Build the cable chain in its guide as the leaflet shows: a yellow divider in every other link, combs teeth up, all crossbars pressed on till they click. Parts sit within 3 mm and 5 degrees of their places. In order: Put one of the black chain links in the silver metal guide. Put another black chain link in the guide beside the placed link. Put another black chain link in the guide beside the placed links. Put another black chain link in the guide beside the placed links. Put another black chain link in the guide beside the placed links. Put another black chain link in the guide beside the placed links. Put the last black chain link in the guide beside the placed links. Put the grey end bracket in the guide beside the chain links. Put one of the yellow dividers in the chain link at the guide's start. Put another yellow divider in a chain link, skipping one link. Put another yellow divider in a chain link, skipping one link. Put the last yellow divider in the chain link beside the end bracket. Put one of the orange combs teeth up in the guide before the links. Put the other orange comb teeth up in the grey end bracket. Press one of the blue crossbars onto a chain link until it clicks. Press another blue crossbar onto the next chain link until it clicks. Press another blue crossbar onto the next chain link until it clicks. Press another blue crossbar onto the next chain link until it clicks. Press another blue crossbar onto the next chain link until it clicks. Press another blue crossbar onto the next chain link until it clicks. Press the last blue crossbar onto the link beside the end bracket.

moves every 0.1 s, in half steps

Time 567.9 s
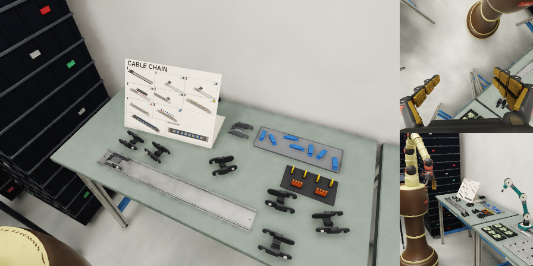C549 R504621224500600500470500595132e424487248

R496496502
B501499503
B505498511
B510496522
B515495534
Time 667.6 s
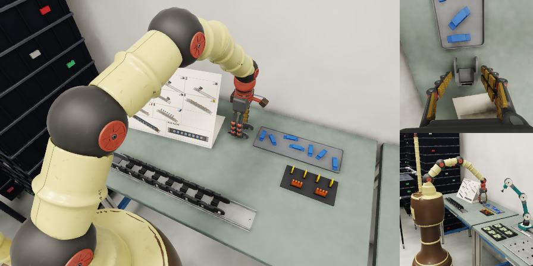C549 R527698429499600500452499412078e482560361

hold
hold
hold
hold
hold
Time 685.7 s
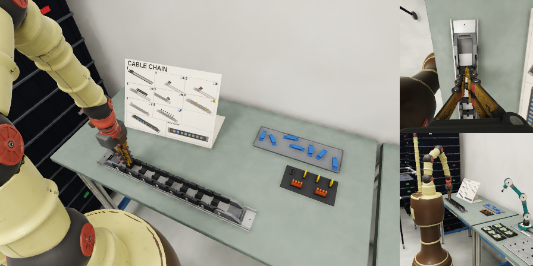C549 R413692388500600500544500590003e420529342

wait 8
R501500496
R501504496
R501508498
R501508498
R501508498
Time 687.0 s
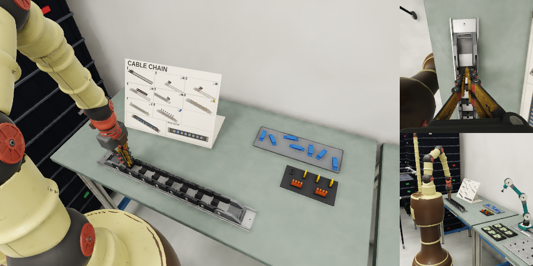C549 R413694388500600500544500590003e420530344

R501510496501500498500
R501510496
R500508497
R501496498
hold
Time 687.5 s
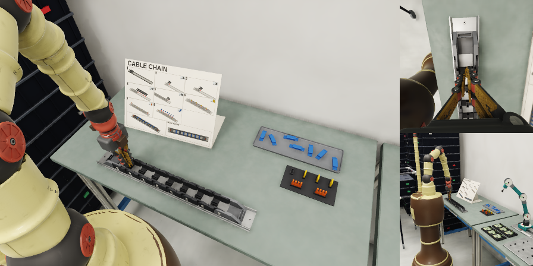C549 R413696388501600500544500590003e419531345

hold
R501498496
hold
hold
R501498498500500500510
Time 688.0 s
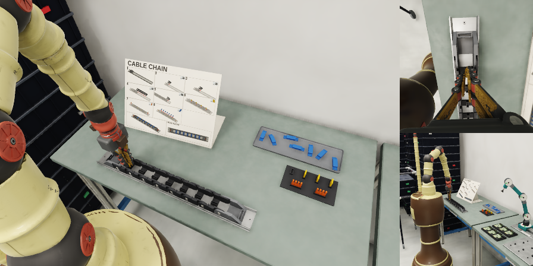C549 R413696388501600500544499590003e419531344

R501498498500500500503
hold
hold
hold
hold
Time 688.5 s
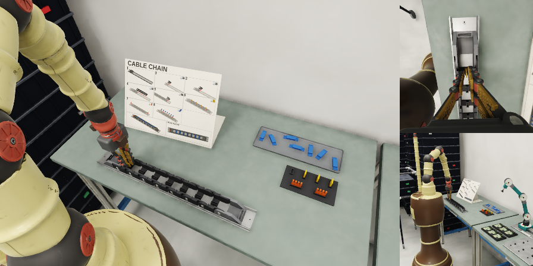C549 R413696388501600500544500590009e419531345

hold
hold
hold
R502470497
R514446495500500500514
R550442492500498500500
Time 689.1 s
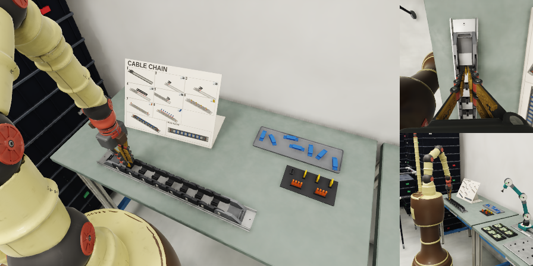C549 R414691388501600500544499590008e420527341

R590460487500494500500
R619476484499486502500
R629482483498478499500
R633488481498470499500
R633490481500462497500
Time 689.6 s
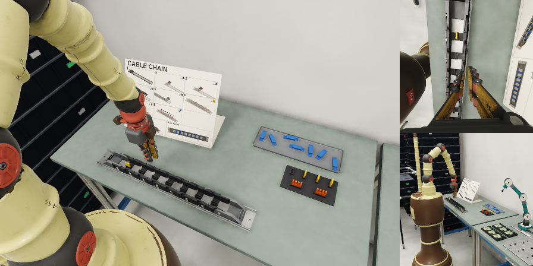C549 R443684385499600500530500595008e436523335

R636492481500458497500
R636492481500456497500
R636494481500454497500
R636494481500454497500
R637494482500454497500
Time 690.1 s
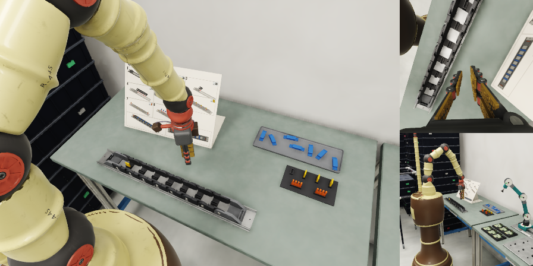C549 R478683382499600501491499600022e454524332

R636494481500454497500
R636494481500454497500
R636492481500456497500
R636492481500456497500
R636494481501454496500
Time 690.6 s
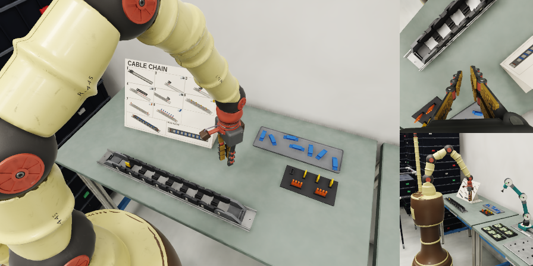C549 R513682378498600501453499588022e472528330

R635494483501454496500
R635494483500454497500
R635494483500456497500
R635496483500456497500
R635498483500460497500
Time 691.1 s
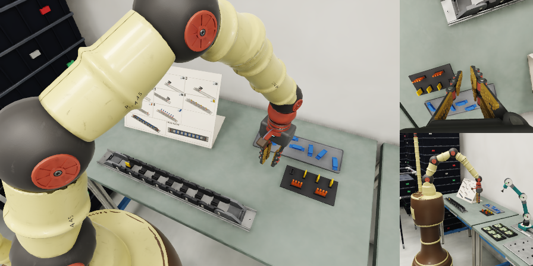C549 R548681374498600501422498562022e490537328

R632502483500466497500
R616510484501476498500
R600518487501484498500
R567526490501492496500
R538532496501496496500
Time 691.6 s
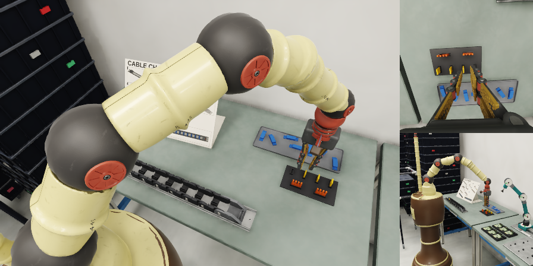C549 R577685371498600501411497546022e506550328

R514526498
R503518500
hold
hold
hold
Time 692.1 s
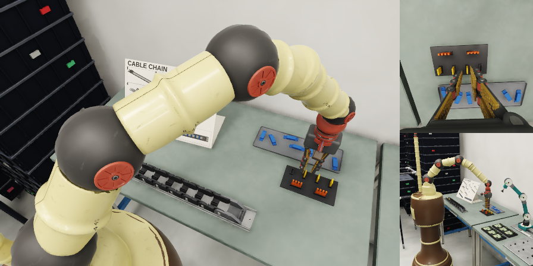C549 R579690371499600501411499545022e508554328

hold
hold
hold
R496496499
R493496500
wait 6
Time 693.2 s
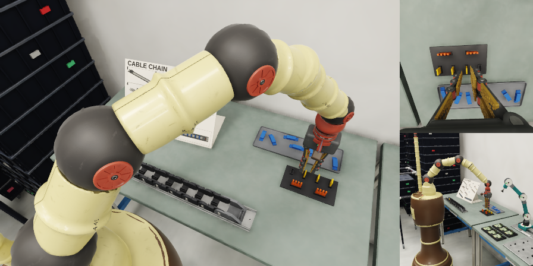C549 R578690371499600501411499545022e508554328

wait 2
R497508500
R497520500498498499500
R496524499
R497518500500500500500
R497510500
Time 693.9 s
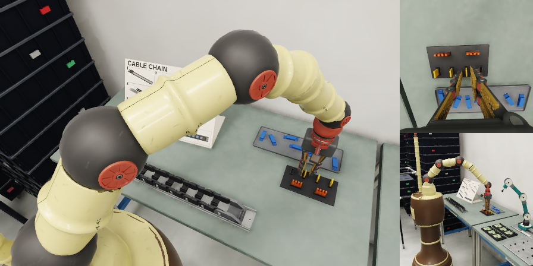C549 R578695371499600501410499544022e509557329

R497504498
hold
hold
hold
R497496500500500500478
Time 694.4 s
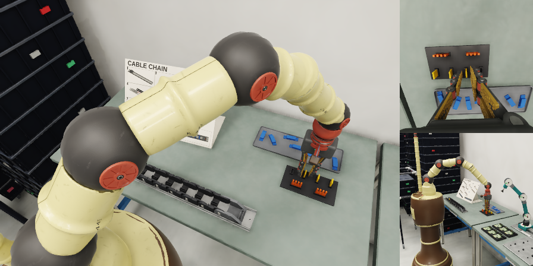C549 R578696371499600501411499545022e509557329

hold
hold
R498496499
hold
hold
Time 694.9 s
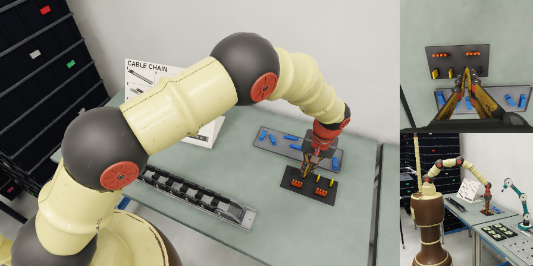C549 R578696371499600501411499545004e509558330

hold
hold
hold
hold
R496470499
R488442499
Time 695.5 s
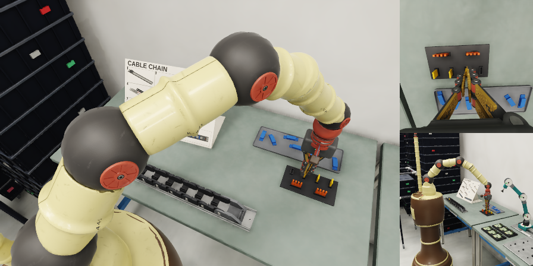C549 R578695371499600501411499545003e509557329

R457428501501496498500
R417440501500492500500
R385458504497482500500
R369474505499470502500
R362488505499458502500
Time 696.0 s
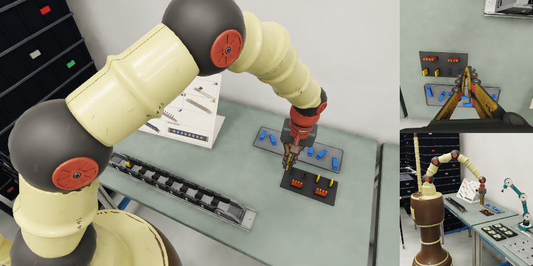C549 R557682372500600501406500533003e494539327

R362492505499450502500
R360496504498446503500
R360498504499446504500
R360498504500446503500
R362496505500446503500
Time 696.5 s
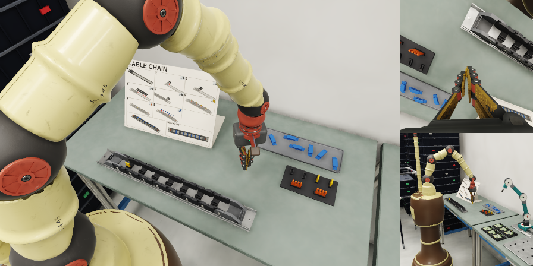C549 R521681373500600500401500487003e475528327

R359498505499446502500
R359498505500446503500
R360498504500446503500
R363498503500446503500
R363500503499444504500
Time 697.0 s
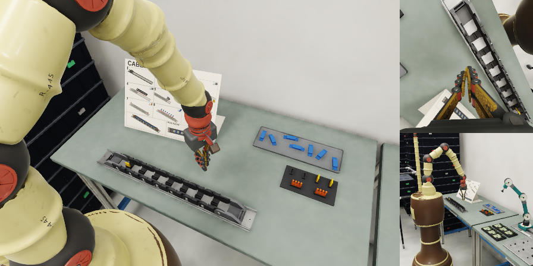C549 R485681373501600500419500442003e456522327

R362500505499444504500
R364504506500448503500
R366508503500454503500
R379516502499466504500
R398522504501478506500
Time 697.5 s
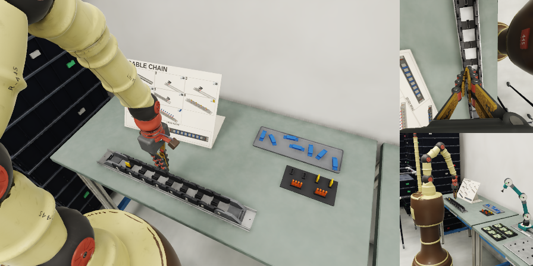C549 R450683374501600499450500413003e439520329

R430532500501488506500
R461536499502494504500
R486530499
R497518500
R501508498
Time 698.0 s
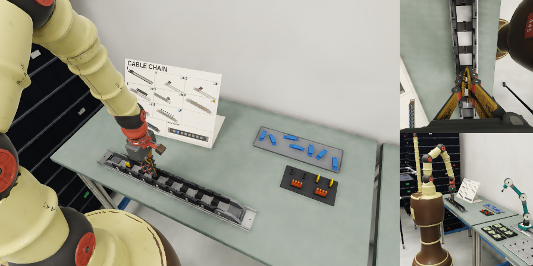C549 R440691375499600499455499410003e436525335

R500500497500500500500
hold
hold
hold
hold
R504498498
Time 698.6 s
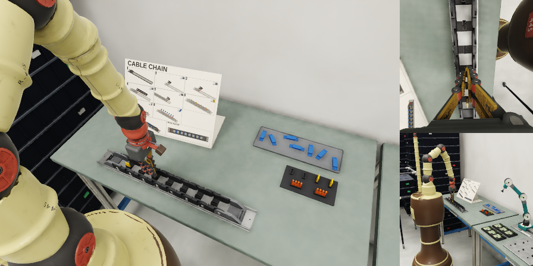C549 R440691375499600499455499410003e436525335

R505498496
hold
hold
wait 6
R501498498
R500500500
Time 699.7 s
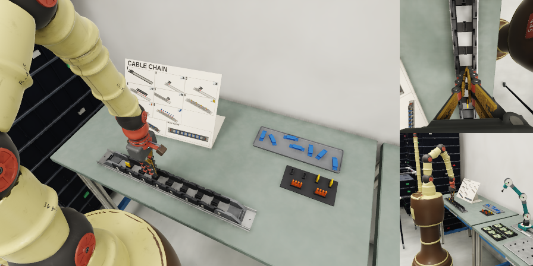C549 R440692375499600499455499410003e436525336

R499502502502500501500
R498502499
R500502497
R501506496
R500508497
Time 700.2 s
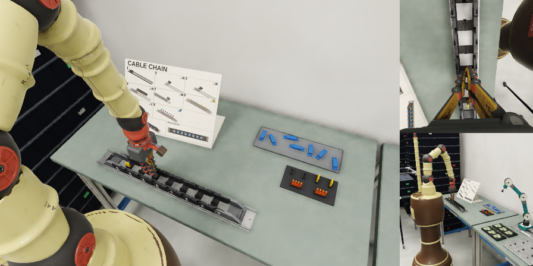C549 R440693375499600500455499410003e436526337

R500510497
R501508498
R502508497
R502508497
R501510498
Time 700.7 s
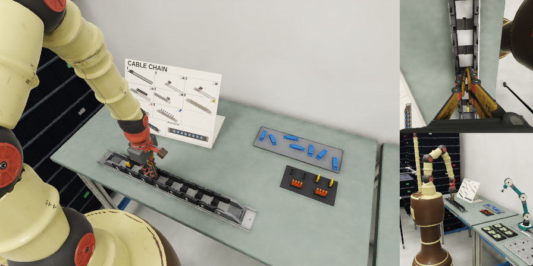C549 R440696375499600499455499411003e436528339

R501512498
R501498498
hold
hold
hold
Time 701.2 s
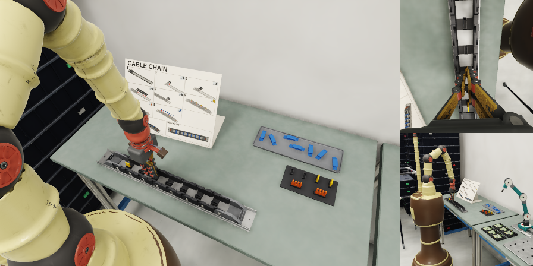C549 R440696375498600499455498411003e436528339

hold
hold
R501498498500500500510
R501498498500500500503
hold
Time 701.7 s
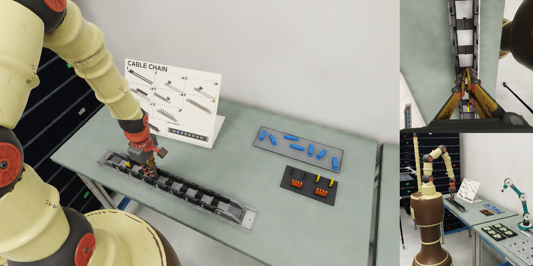C549 R440696375498600499455498411003e436528339

hold
hold
hold
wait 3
R501496496
hold
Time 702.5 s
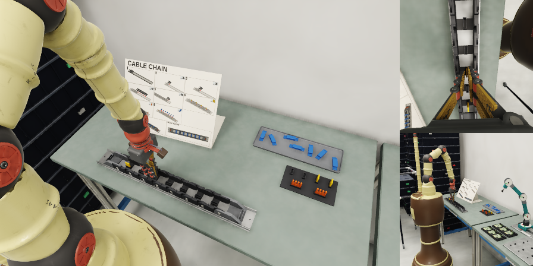C549 R440696375499600499455499411008e436528339

hold
hold
R502472497
R512448497500500500514
R546444494501502498500
R584460490500508500500
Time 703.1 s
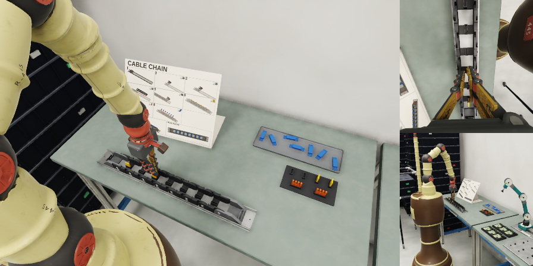C549 R444688375499600500455499411008e437523332

R616474488500516500500
R630482489500526500500
R633488489498536499500
R631490487500544497500
R631492487500548497500
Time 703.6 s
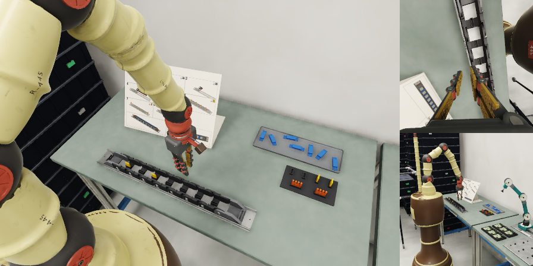C549 R476684373498600500434499425022e453522328

R632492486500548497500
R634494487498550496500
R633494489498550496500
R633494489500550497500
R633492489498550499500
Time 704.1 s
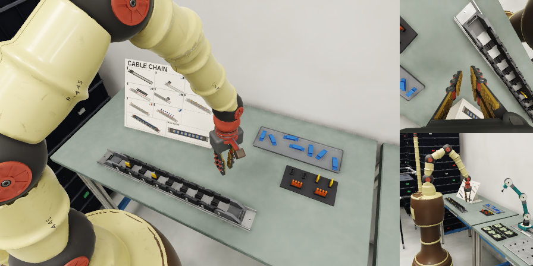C549 R510683371498600501408499460022e470527327

R633492489498550499500
R633492489500550497500
R631494487500550497500
R631494487500550497500
R630494489500550497500
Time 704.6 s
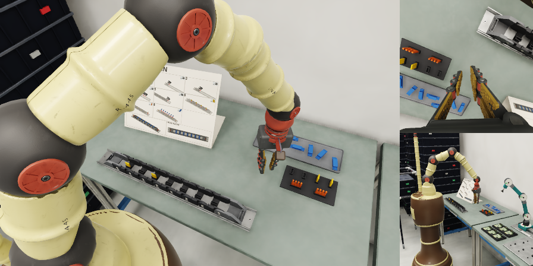C549 R545682369498600501400498504022e488535325

R630494489500548497500
R630498489500544497500
R627504490500540497500
R613510492500530497500
R595516493500520497500
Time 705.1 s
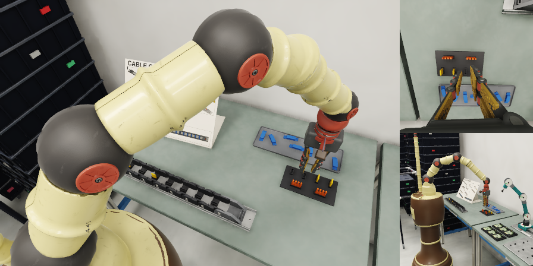C549 R578683367498600501408498540022e506549325

R565526496500510497500
R538532496
R514526498
R501516498
R497506500
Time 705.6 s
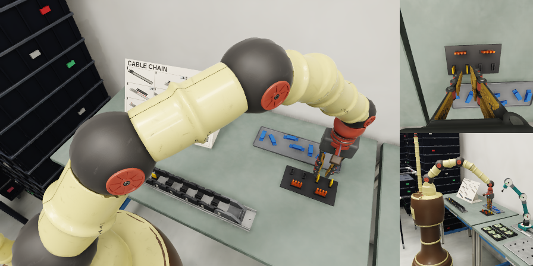C549 R588690366499600501410498544022e513558326

R496500499501502498500
hold
hold
hold
hold
R496496502
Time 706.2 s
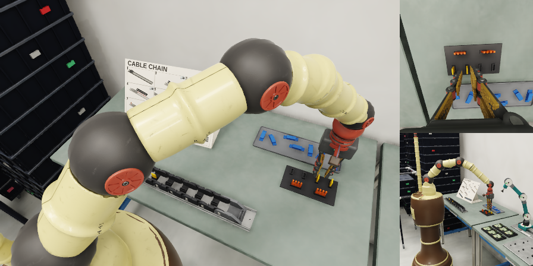C549 R588690366499600501411499545022e513558326

R493496502
R494496501
hold
hold
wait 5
R497508498500496500500
